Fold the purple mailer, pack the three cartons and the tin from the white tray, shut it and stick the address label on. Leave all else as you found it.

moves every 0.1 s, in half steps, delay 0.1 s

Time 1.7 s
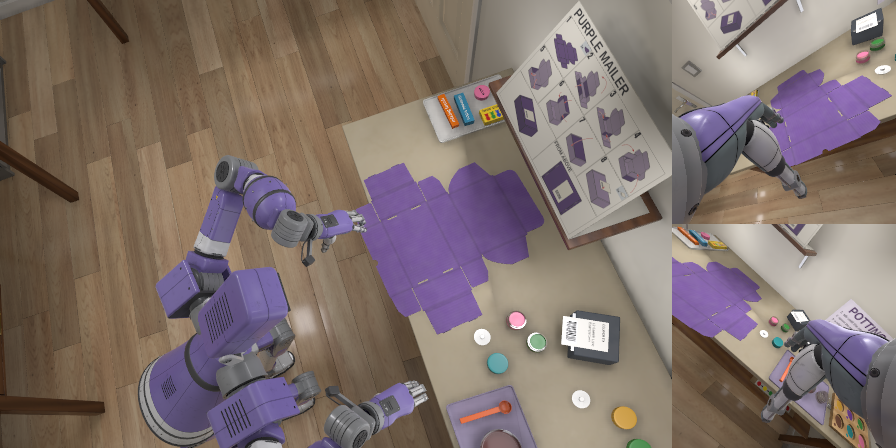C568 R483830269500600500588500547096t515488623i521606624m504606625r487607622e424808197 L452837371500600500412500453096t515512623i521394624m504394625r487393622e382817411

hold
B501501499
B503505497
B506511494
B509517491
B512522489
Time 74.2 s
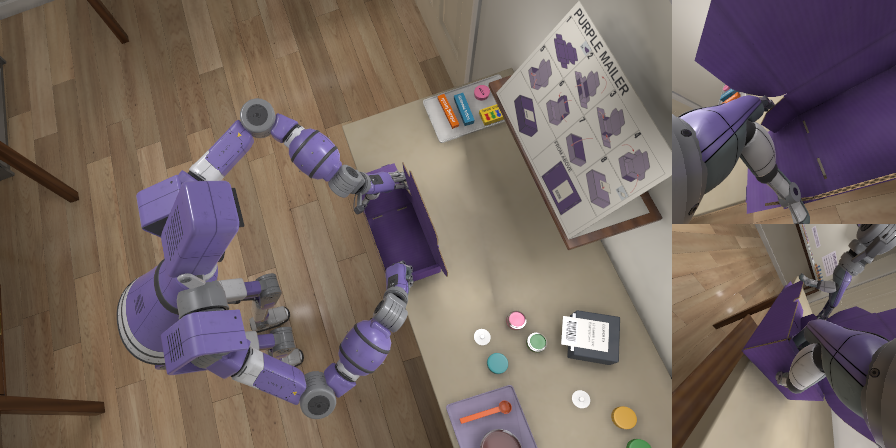C568 R492889355546586522471491595004t514539622i523558623m505559624r490541559e429867273 L476886418496600497410495457096t514537605i522370608m504357609r484362604e397812451

R502500501513498504500i499493498m500484493r500501498
R502500501511500504500m500484492
R500500500508500503500t504524489m499483491r500501499
hold
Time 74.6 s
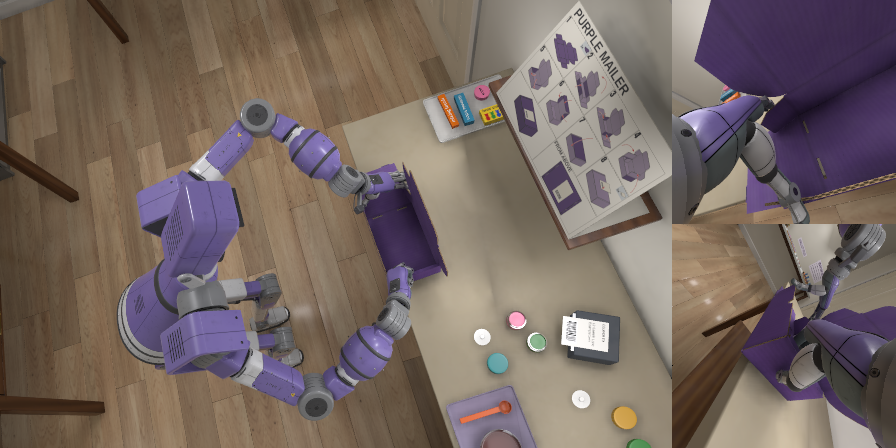C568 R492889354543585530471482594004t515540622i523559624m508559625r490542556e427868272 L475886418496600497410495457096t514537605i522370608m504357609r484362604e397812451

hold
R503498503491498514500
R504496506482496528500
R506496506478496535500
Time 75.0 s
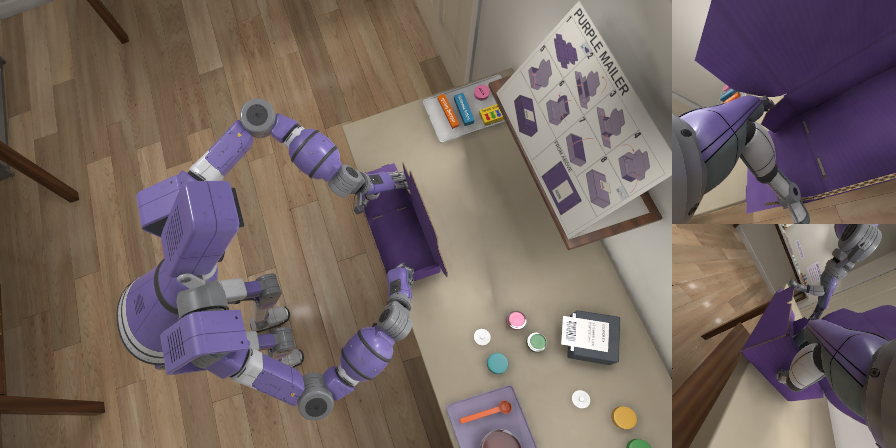C568 R492889355536589527471483594004t515540622i523559624m507559625r490543556e431865276 L475886418496600497410495457096t514537605i522370608m504357609r484362604e397812451

R506496506476496534500
R506496506476496534500
R504498506479496533500
R503506503486498523500
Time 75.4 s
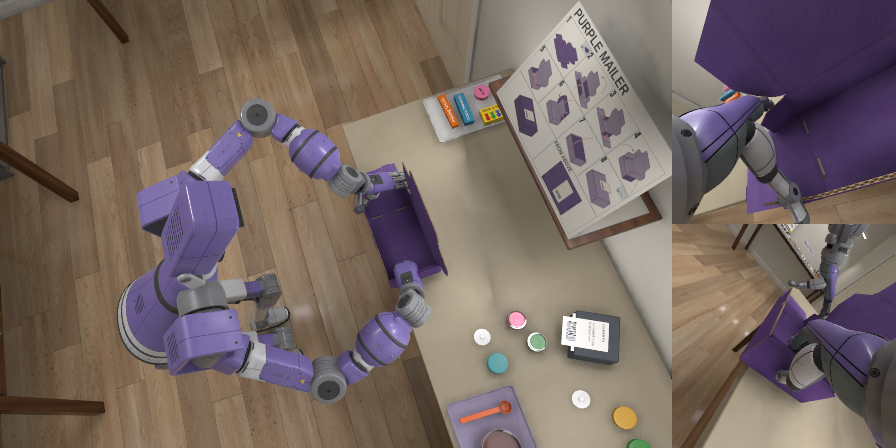C568 R493889355512598513470491595004t515539623i523558624m507557624r490543555e440856287 L475886418496600497410495457096t514537605i522370608m504357609r484362604e397812451

R501516503t505527487m498486492
R500526500
R500534500 Li502497498
Rt504528487i499493497m499488494 Li503497499
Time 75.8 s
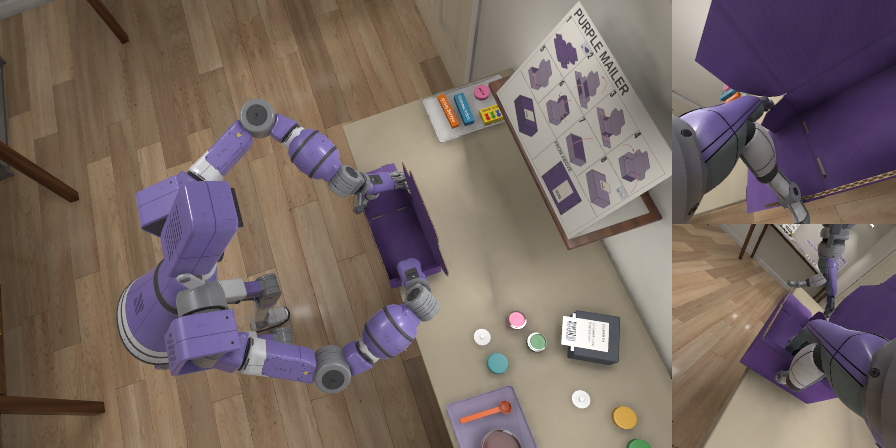C568 R493889355507599510470492595004t515538623i523557623m506557624r490543554e441856288 L475886418496600497410495457096t514537606i522370608m504357609r484362604e397812451

Li504498499
Li505499500
Li504501501
Rt503521491i499495498m500491496r500500501 Li501502502
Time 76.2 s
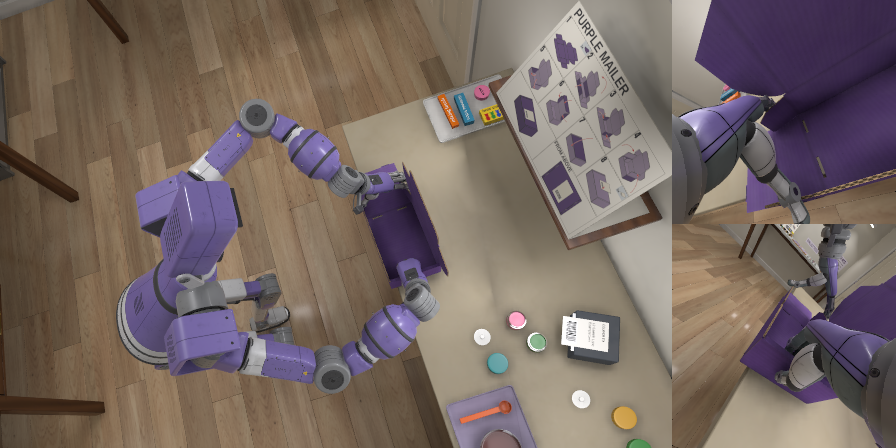C568 R493889355508599510470493595004t515538623i523557623m506557624r490543555e441856288 L475886418496600497410495457096t514537606i527365605m504357609r484362604e397812451

Rt501507498i500498500m500497499
Rt500499500i500501500m500501500
Rt500499500i500501500
Rt500499500i500502500m500502500r500500501
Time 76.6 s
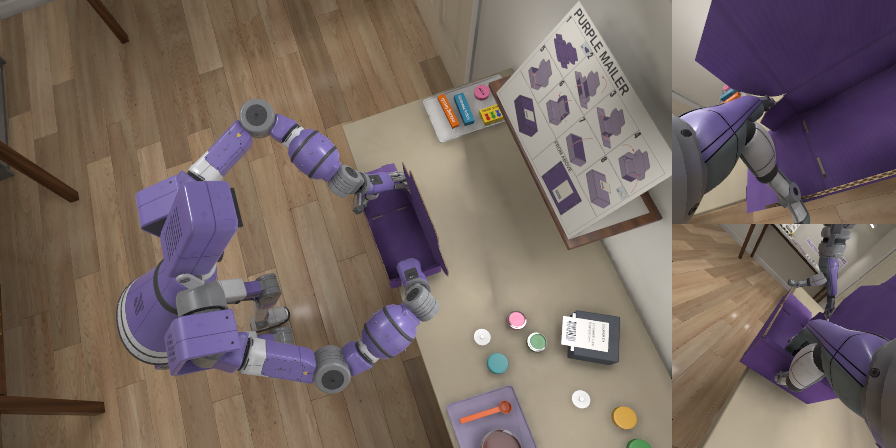C568 R493889356507599510470492595007t515535624i523557623m506557624r490543554e441856289 L475886418496600497410495457096t514537606i527365606m504357609r484362604e397812451

Rt500499499i500503500m500503500
R501530496t500494499i500507500m500506500r500499502
Rt500487500i501514502m500512501r500498507
R500528494t500482501i501519502m500516501r500498512
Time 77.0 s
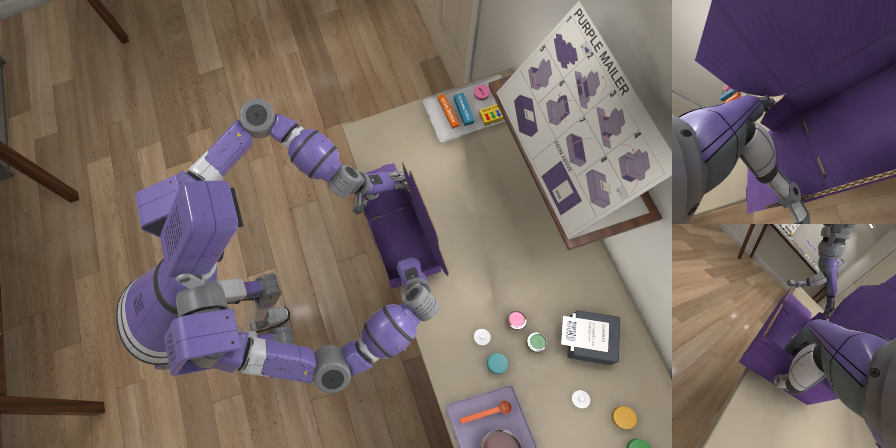C568 R493889356507599511470492595017t515530623i523563624m506562624r490543553e441856289 L475886418496600497410495457096t515537606i527365606m504357609r484362604e397812451

R500512494t500482501i501520501m500518501r500498514
R499494496t500483500i500519500m500518500
R499472502t500486500i500516500m500516500r500500509
R499448504i500508500r500501508
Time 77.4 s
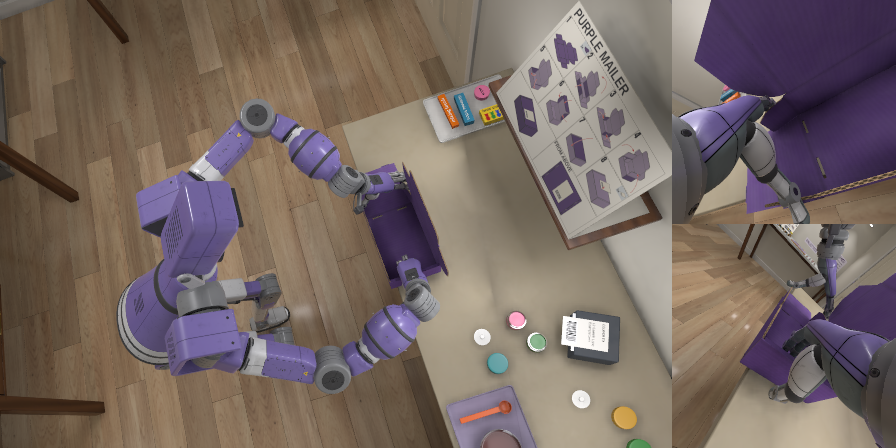C568 R493887355506599509471493595064t515508624i524589625m506585625r490540566e442855289 L476886418496600497410495457096t514537605i526365606m504357609r484362604e397812451

R499434504i500501500r500500501
R499434504r500500497
R499460504r500500495
hold
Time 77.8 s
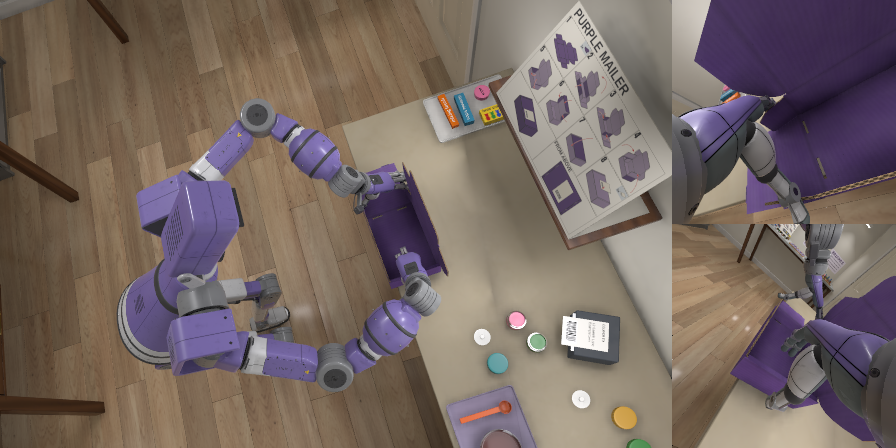C568 R492874356505599509471493595076t515501624i524593626m506592625r490540568e444849289 L475886418496600497410495457096t514537605i526365606m504357609r484362604e397812451

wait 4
R502502501
hold
hold
hold
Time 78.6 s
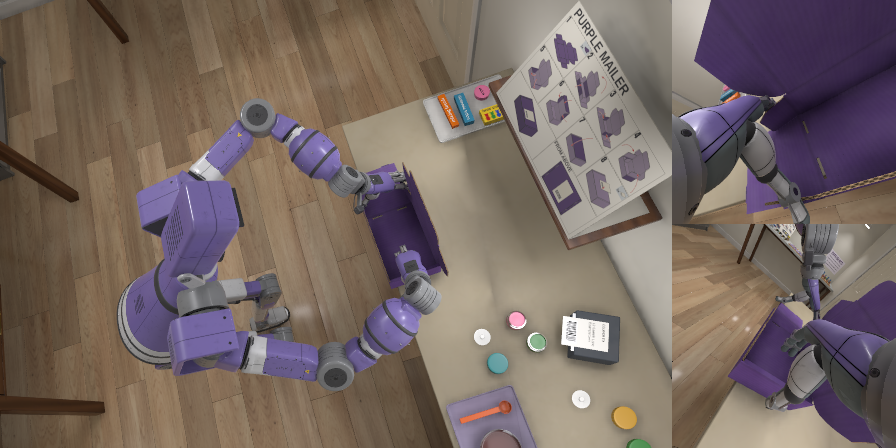C568 R492874356505599509471493595076t515501624i524593626m506592625r490540566e444849290 L475886418496600497410495457096t514537605i526365606m504357609r484362604e397812451

Li499501500
Lt500500499i500500501
Lt501500500i500499499m500499499r500499499
Lt500500501i500499499m500498498r500498498
Lt500500501i500503502m500497497r500497497
Li500498497m500498497r500498497
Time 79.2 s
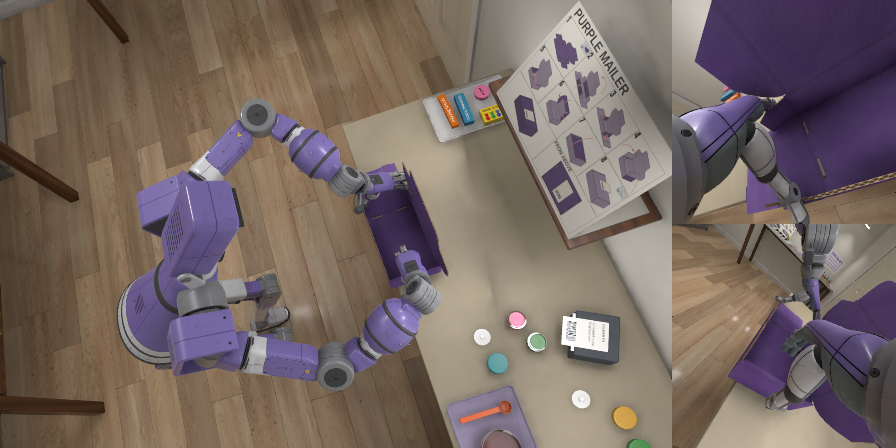C568 R492874356505599509471493595076t515501624i524593626m506592625r490540566e444849290 L476886418496600497410496457096t514537605i526363605m504355607r484361602e397812451

Lt500499500i498502498m500504498r502501498
Lt500499501i496503499m500507499r503501498
Lt501499501i495507500m500510501r503505502
R500502506498500499500 Lt502499501i496506499m500506501r502505503
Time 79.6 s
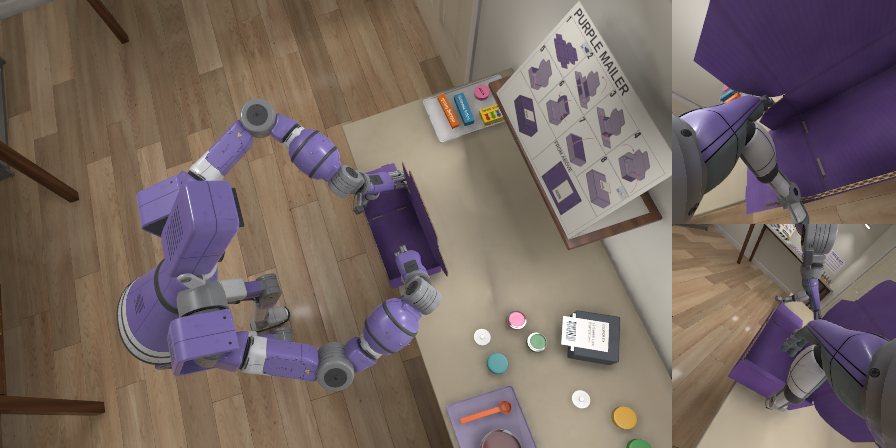C568 R492874356505599509471493595076t515501624i524593626m506592625r490540566e444849290 L475886417496600497410495458096t514537605i523366604m504360605r486361600e397812451

R496504537495500496500 Lt502499501i497505500m500506502r501506503
R490508568494502494500 Lt502499501i498503501m499504502r500504502
R489524578492504493500 Li499501501m499504501r500503501
R491542566494502494500 Li500501502
